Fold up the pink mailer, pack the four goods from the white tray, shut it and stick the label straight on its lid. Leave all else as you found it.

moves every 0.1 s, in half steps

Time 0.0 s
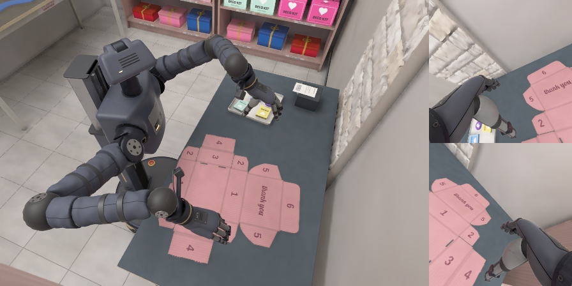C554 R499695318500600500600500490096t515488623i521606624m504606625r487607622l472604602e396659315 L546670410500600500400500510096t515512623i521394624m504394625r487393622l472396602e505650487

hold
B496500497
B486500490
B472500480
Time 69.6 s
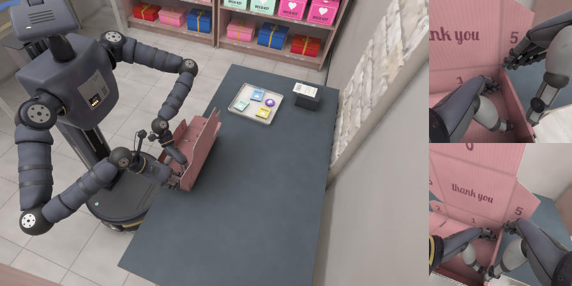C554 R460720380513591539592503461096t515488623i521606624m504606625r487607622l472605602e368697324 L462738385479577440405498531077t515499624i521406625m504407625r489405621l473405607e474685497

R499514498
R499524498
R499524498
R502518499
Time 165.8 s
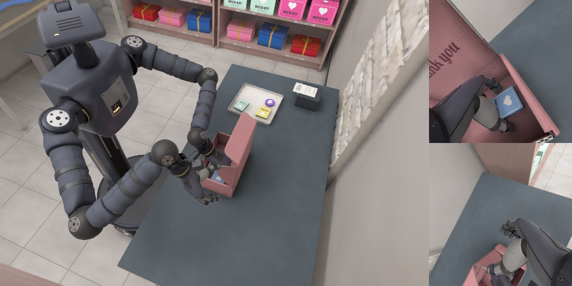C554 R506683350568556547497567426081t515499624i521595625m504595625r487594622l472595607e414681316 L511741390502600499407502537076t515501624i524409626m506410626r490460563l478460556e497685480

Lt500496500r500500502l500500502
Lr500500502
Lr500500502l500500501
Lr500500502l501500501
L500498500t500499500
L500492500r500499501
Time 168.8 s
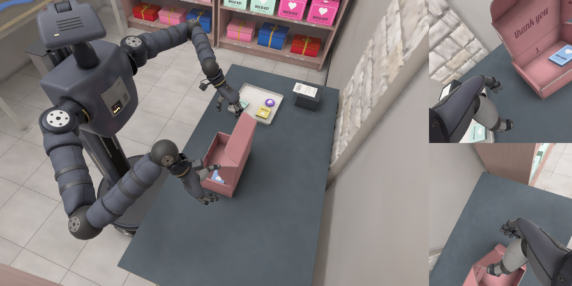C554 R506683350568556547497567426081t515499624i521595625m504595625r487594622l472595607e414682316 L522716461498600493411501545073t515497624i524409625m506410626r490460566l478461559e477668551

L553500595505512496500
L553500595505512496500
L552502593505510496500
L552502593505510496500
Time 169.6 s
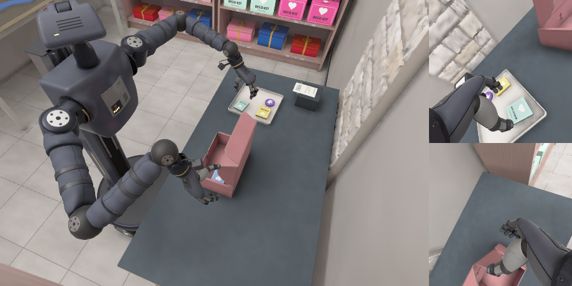C554 R506683350568556547497567426081t515499624i521595625m504595625r487594622l472595607e414682316 L542721497502600498419503558073t515497624i524409625m506410626r490460566l478461559e461665564

L507558513
hold
hold
hold
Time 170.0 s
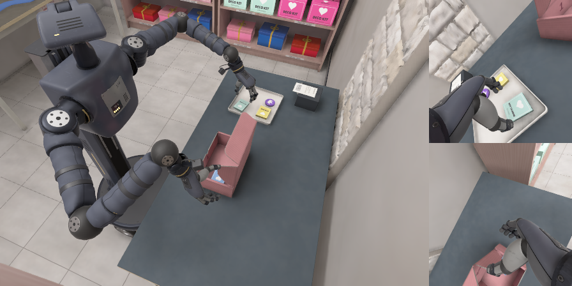C554 R506683350568556547497567426081t515499624i521595625m504595625r487594622l472595607e414682316 L543728499502600499419502559073t515497624i524409625m506410626r490460566l478461559e462666563

hold
L502532499
L500560497
L500554497e510508493
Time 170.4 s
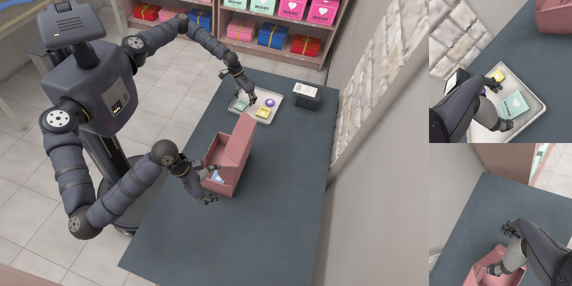C554 R506683350568556547497567426081t515499624i521595625m504595625r487594622l472595607e414682316 L543736499502600499419502559073t515497624i524409625m506410626r490460566l478461559e463667562

L500534500e506502495
L500524500e505504496
L498524501e505506496
L500516500e503502498
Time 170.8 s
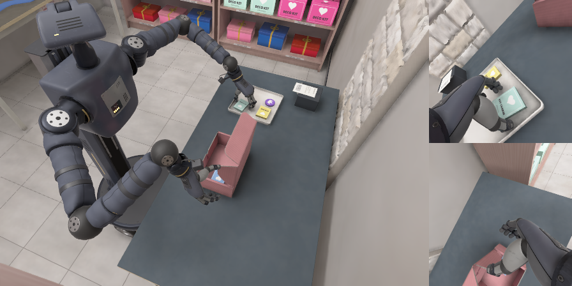C554 R506683350568556547497567426081t515499624i521595625m504595625r487594622l472595607e414682316 L543741499502600499419502559073t515498624i524409625m506410626r490460566l478461559e464668561

hold
hold
hold
Lt500494500i500506500m500505499
L498504501
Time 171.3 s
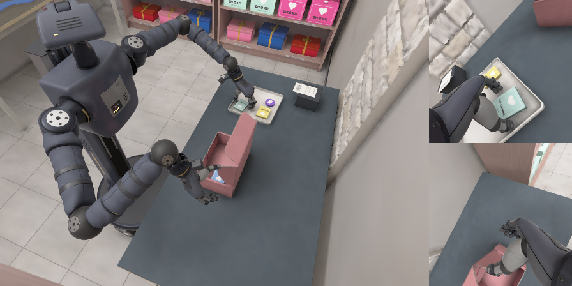C554 R506683350568556547497567426081t515499624i521595625m504595625r487594622l472595607e414681316 L543741499502600499419502558070t515498624i524412625m506412625r490460566l478461559e465668561

Li500506500m500505500
Lt500494500i500506500m500505500
Lt500494500i500506500m500505500
Lt500494500i500505500m500505500
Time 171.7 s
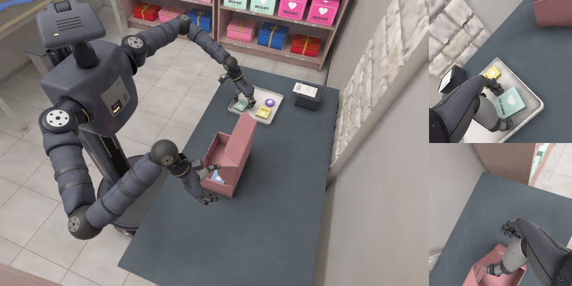C554 R506683350568556547497567426081t515499624i521595625m504595625r487594622l472595607e414681316 L543741499502600499419502559060t515494624i524420625m506418625r490460566l478461559e464668561

Lt500493500i500505500m500505500
Li500505500m500505500
Lt500493500i500505500m500505500
Lt500493500i500505500m500505500
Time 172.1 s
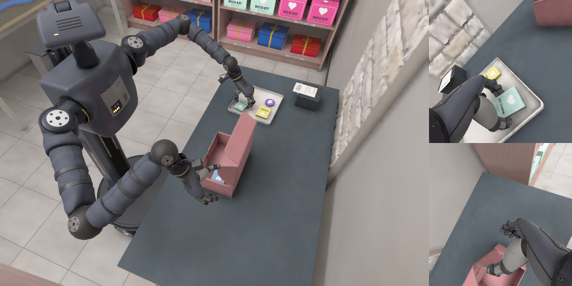C554 R506683350568556547497567426081t515499624i521595625m504595625r487594622l472595607e414681316 L543741499502600499419502559052t515492624i524424625m506424625r490460566l478461559e464668561

Lt500498500i499500500m500505500
Lt500496501i500501500m500501500
L500504500t501492500i500502499m500501499r500500498l501500499
Li500503500r500500497l501500497
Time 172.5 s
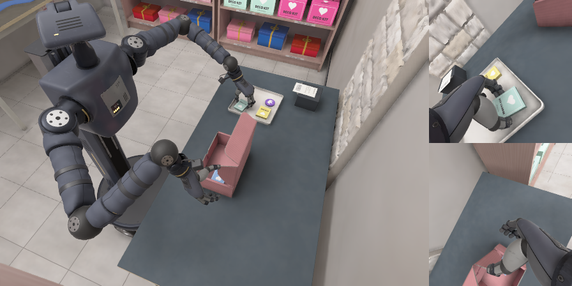C554 R506683350568556547497567426081t515499624i521595625m504595625r487594622l472595607e414681316 L543741499502600499419502559051t515492624i524425625m506425625r490460566l478461559e464668561

Lt500491500
Lm500503500r500500497
Lr500500497l500500498
hold
hold
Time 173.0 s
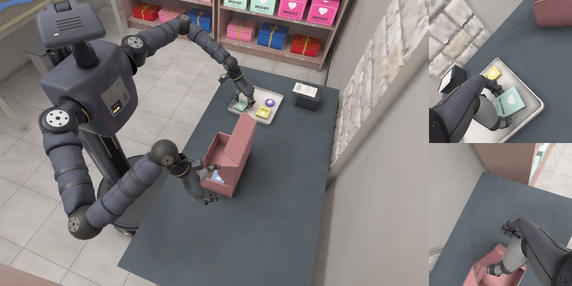C554 R506683350568556547497567426081t515499624i521595625m504595625r487594622l472595607e414681316 L543741499502600499419502559050t515490624i524425626m506425625r490460561l479460555e464668561

L500498500i499503499r500499498l500499499
L500488500
L500468500
L500450500
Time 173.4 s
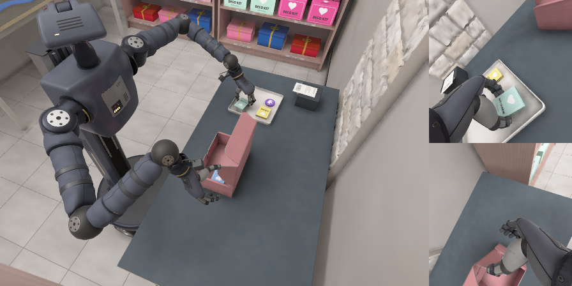C554 R507683350568556547497567426081t515499624i521595625m504595625r487594622l472595607e414681316 L544738499502600499419502559049t515490625i523425625m506425626r490459560l478459554e464667562

L500426500
L496408495
L486410478498498501500
L473428455497494502500
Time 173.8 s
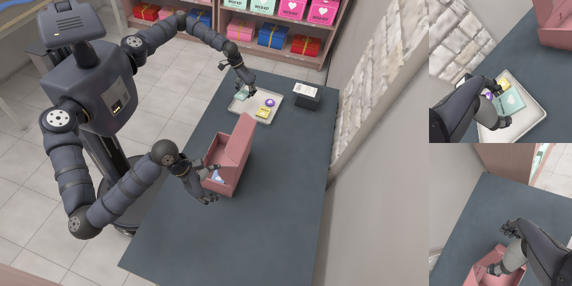C554 R506683350568556547497567426081t515499624i521595625m504595625r487594622l472595607e414681316 L541718496502600498418502558049t515490625i523425625m506425626r490459560l478459554e461664564

L461458432497492502500
L455486417498490504500
L451500412498490504500
L450502410497490502500
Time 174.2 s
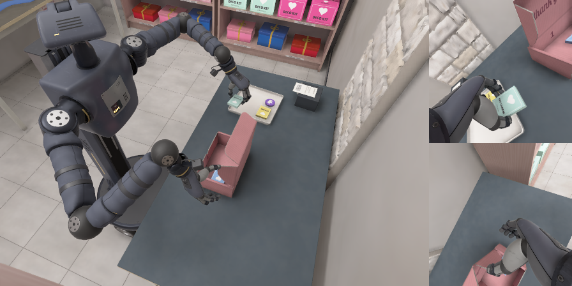C554 R506683350568556547497567426081t515499624i521595625m504595625r487594622l472595607e414681316 L532715478500600496414502551049t515490625i523425625m506425626r490459560l478459554e466665561

L450500410495490504500e543506467
L450500410495490504500
L451500412495490504500
L450502413496490505500
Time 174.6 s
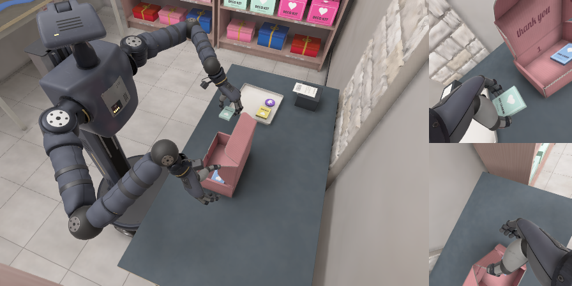C554 R506683350568556547497567426081t515499624i521595625m504595625r487594622l472595607e414681316 L522715460498600493411501545049t515490625i523425625m506425626r490459560l478459554e476667552

L450500413498490504500
L450500410497490502500e558512423
L453502408498492501500
L458502407502494499500
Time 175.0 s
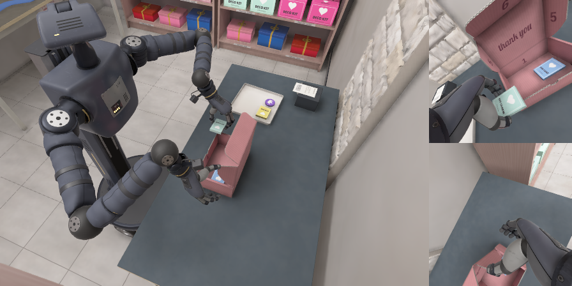C554 R506683350568556547497567426081t515499624i521595625m504595625r487594622l472595607e414682316 L510716438497600492408501538049t515490625i523425625m506425626r490459560l478459554e488671536

L461504405506496495500
L470506403508498494500
L498508408508500494500e532502388
L530508422508500494500
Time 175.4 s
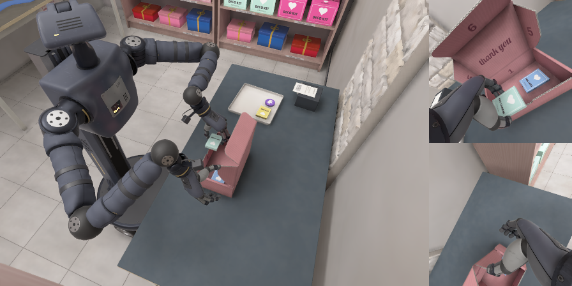C554 R506683350568556547497567426081t515499624i521595625m504595625r487594622l472595607e414681316 L507717418501600498407502537049t515490625i523425625m506425626r490459560l478459554e498674511

L564506452505500496500
L581508479
L558504495
L521502502
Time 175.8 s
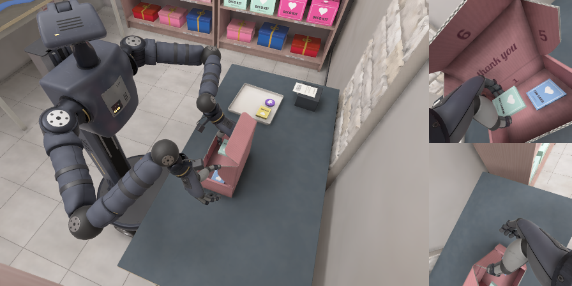C554 R507683350568556547497567426081t515499624i521595625m504595625r487594622l472595607e414681316 L520718413502600500407502537049t515490625i523425625m506425626r490459560l478459554e500673504

hold
hold
L503536500
L503572500e494530499
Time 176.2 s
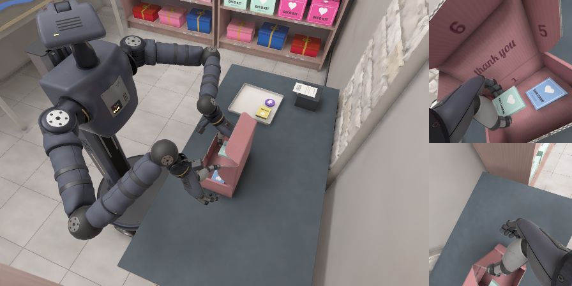C554 R506683350568556547497567426081t515499624i521595625m504595625r487594622l472595607e414681316 L520724413502600499407502537049t515490625i523425625m506425626r490459560l478459554e499675504

L503588500e493534497
L502580499
L500556500
L498530501
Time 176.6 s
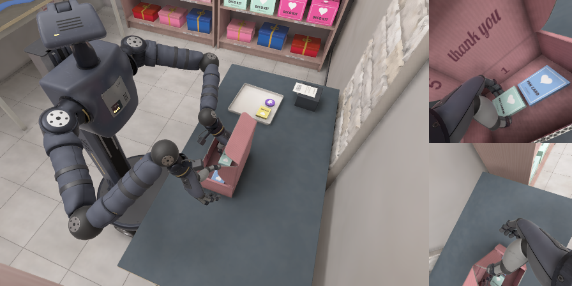C554 R506683350568556547497567426081t515499624i521595625m504595625r487594622l472595607e414681316 L521738413502600499407502537049t515490625i523425625m506425626r490459560l478459554e498682504

L498518501
L498516501
L500508500
hold
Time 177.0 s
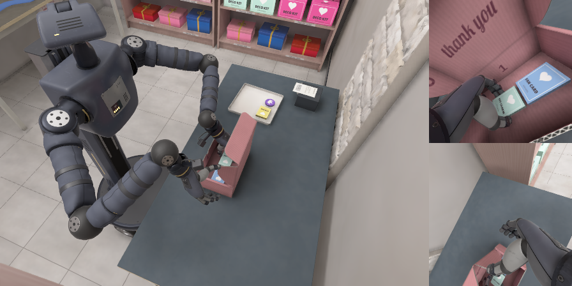C554 R506683350568556547497567426081t515499624i521595625m504595625r487594622l472595607e414681316 L521741413502600499407502537049t515490625i523425625m506425626r490459560l478459554e497684504

L500500500
hold
Lt500495500i500502500r500499499
Lt500498500i500501500m500501500r500499500
Lt500501500i500499500m500499500r500501500
Lt500502500i500498500m500498500r500501500
Lt500503500i500497500m500496500
Lt500504500i500496500m500496500
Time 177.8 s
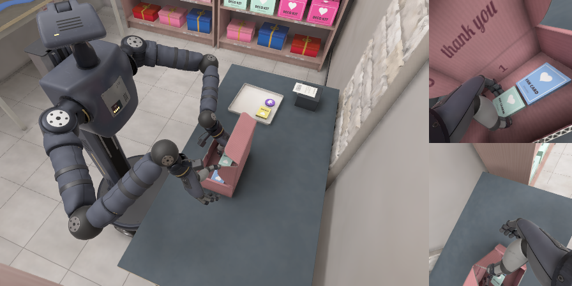C554 R506683350568556547497567426081t515499624i521595625m504595625r487594622l472595607e414681316 L521741413502600499407502537054t515492625i523423625m506422626r490460559l478459554e497684504

Lt500508500i500489500m500488500r500500502l500500502
Li500490500r500500504
Lt500502500
Lt500497500i500497500r500499503l500500502
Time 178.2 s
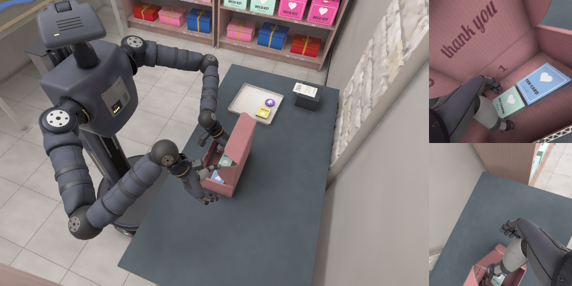C554 R506683350568556547497567426081t515499624i521595625m504595625r487594622l472595607e414681316 L521741413502600499407502537072t515499625i523412625m506411626r490460563l478459556e497684504

L500498500r500500502
Lr500500502l500500502
L500494500
L500490500r500500501l501501502
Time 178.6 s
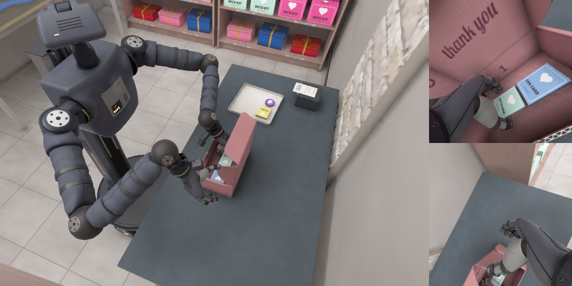C554 R506683350568556547497567426081t515499624i521595625m504595625r487594622l472595607e414681316 L521741413502600499407502537069t515496625i524411625m506411626r490459565l478459558e497684504

L500484500
L500466500
L500444500
L500426500e510460503
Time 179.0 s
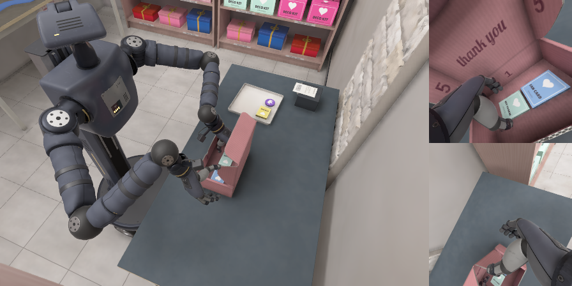C554 R506683350568556547497567426081t515499624i521595625m504595625r487594622l472595607e414681316 L521731413502600499407502537069t515495625i524411625m506411626r490459566l479460559e498681504

L498422501e510456503
L498450501
L500484500
hold
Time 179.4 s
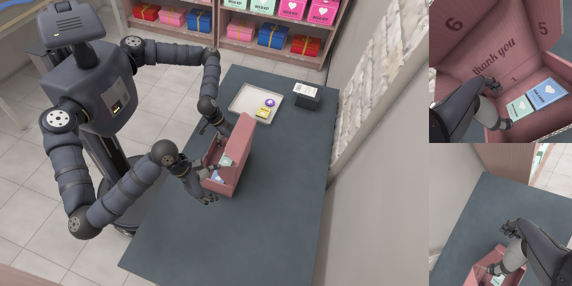C554 R506683350568556547497567426081t515499624i521595625m504595625r487594622l472595607e414682316 L521723413502600499407502537069t515495625i524411625m506411626r490459566l479460559e499675504

hold
L465480503t500503500i500497500m500497500
L431464513
L422470532498500501500
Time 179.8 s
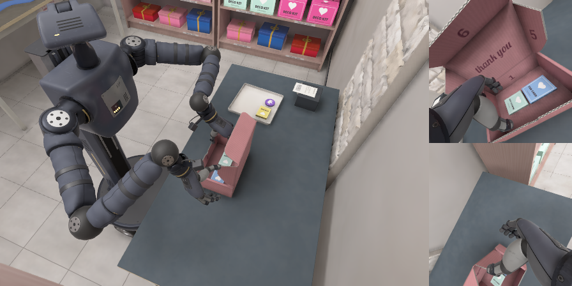C554 R506683350568556547497567426081t515499624i521595625m504595625r487594622l472595607e414682316 L511718415502600499407503537074t515498625i524408625m506408626r490459566l479460559e499674505

L434484552495500504500i500499500e492494550
L472492577492500506500e480492586
L513494594491500509500e466492613
L539496598493500507500e455490619
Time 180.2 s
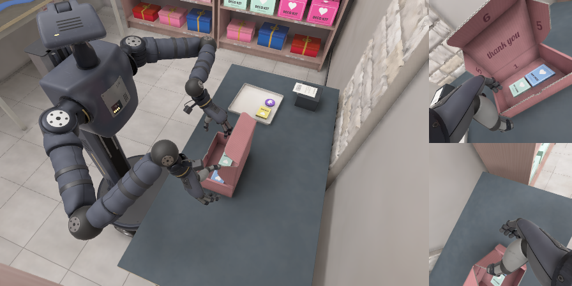C554 R506683350568556547497567426081t515499624i521595625m504595625r487594622l472595607e414682316 L507716429499600494407501537075t515498625i524408625m506408626r490459566l479460559e495673522

L551496591495502504500e451484607
L565498579
L575500569502502499500
L580502566503504498500
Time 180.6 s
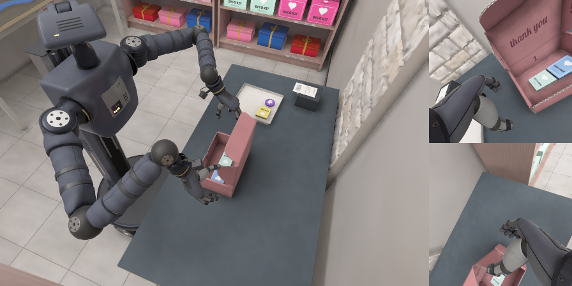C554 R506683350568556547497567426081t515499624i521595625m504595625r487594622l472595607e414682316 L522716449498600492408501539075t515498625i524408625m506408626r490459566l479460559e485670541

L581502565503504498500
L581500565503504498500
L580500563503504498500
L580500563503502498500e489492513
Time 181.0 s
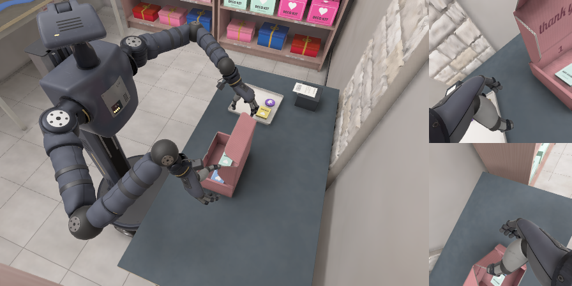C554 R506683350568556547497567426081t515499624i521595625m504595625r487594622l472595607e414682316 L540716463499600495409501542075t515498625i524408625m506408626r490459566l479460559e480669547

L582500562505502496500e493490510
L580500563505504496500e496492505
L580502563503504498500
L580506563502504496500
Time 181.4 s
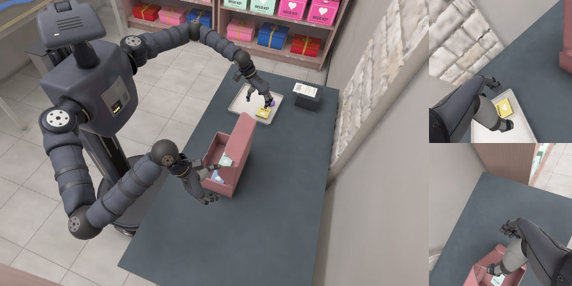C554 R506683350568556547497567426081t515499624i521595625m504595625r487594622l472595607e414681316 L558716477500600497410501544075t515498625i524408625m506408626r490459566l479460559e480667548

L574516558504504495500
L551548540
L527574520
L509556509
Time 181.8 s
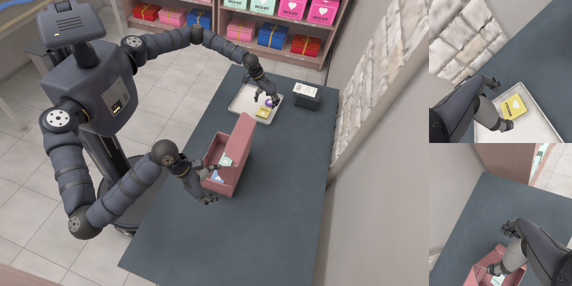C554 R506683350568556547497567426081t515499624i521595625m504595625r487594622l472595607e414681316 L568727485501600499411502546075t515498625i524408625m506408626r490459566l479460559e482671545

hold
hold
hold
hold
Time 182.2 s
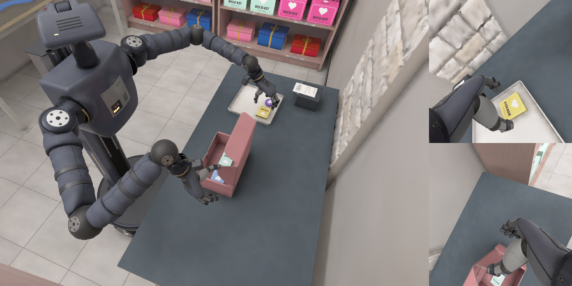C554 R506683350568556547497567426081t515499624i521595625m504595625r487594622l472595607e414681316 L567728485502600499411502546075t515498625i524408625m506408626r490459566l479460559e482672545

hold
L502530499500498500500
L502558499500496500500
L502556499500496500500
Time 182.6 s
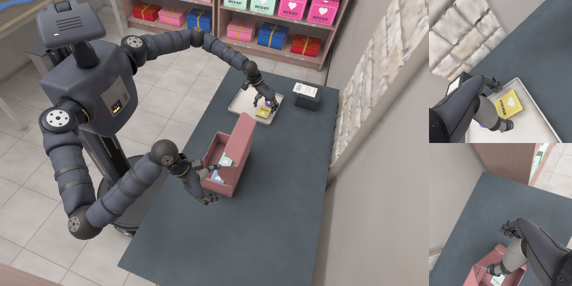C554 R506683350568556547497567426081t515499624i521595625m504595625r487594622l472595607e414681316 L568736485502600499410502544075t515498625i524408625m506408626r490459566l479460559e482674544

L501536502e504506495
L500526500
L500522500
L497516500
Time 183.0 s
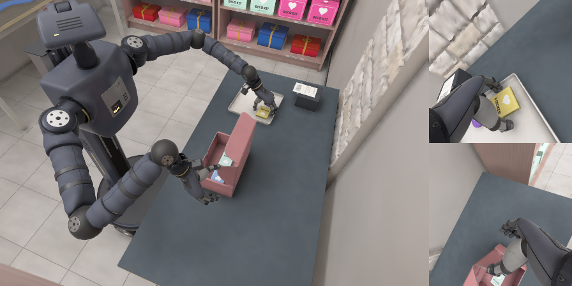C554 R506683350568556547497567426081t515499624i521595625m504595625r487594622l472595607e414681316 L568741485502600499410503543075t515498625i524408625m506409626r490459566l479460559e483676543

hold
hold
Lt501497500i500504500m500504500
Lt501496500m500505500
Li500504500
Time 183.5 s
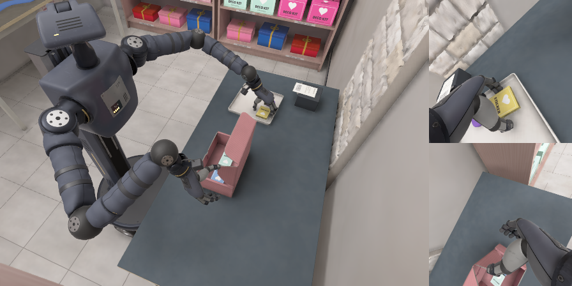C554 R506683350568556547497567426081t515499624i521595625m504595625r487594622l472595607e414682316 L568741485502600499410502543070t514498624i524411625m506413626r490459566l479460559e483676543

Lt501495500i500505500m500505500
Lm500505500
Lt501495500i500505500m500505500
Lt500494500i500505500m500505499
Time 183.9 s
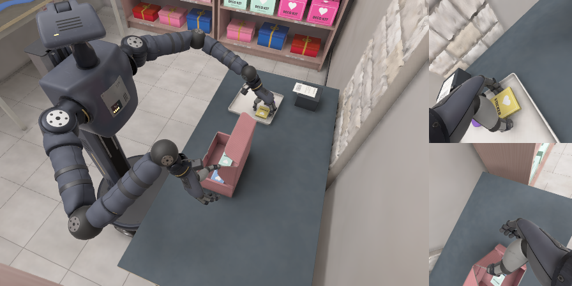C554 R506683350568556547497567426081t515499624i521595625m504595625r487594622l472595607e414682316 L568741485502600499410502543063t515496624i524417625m506418626r490459566l479460559e483676543

Lt500494500i500505500m500506499
Lt500494500i500505500m500505500
Lt500494500i500505500m500505500
Lt500498500i500505500m500499500
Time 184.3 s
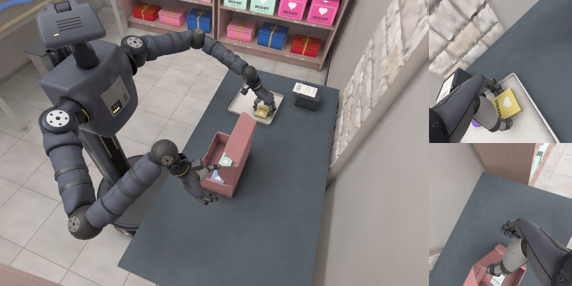C554 R506683350568556547497567426081t515499624i521595625m504595625r487594622l472595607e414682316 L568741485502600499410502543056t515494624i524423626m506423625r490459566l479460559e483676543

Lt501497501i500501500m500501500
L501504502t501493500i500501499m500503499r500500499l500500499
Lt501491500i500502499r500500497l500500497
hold
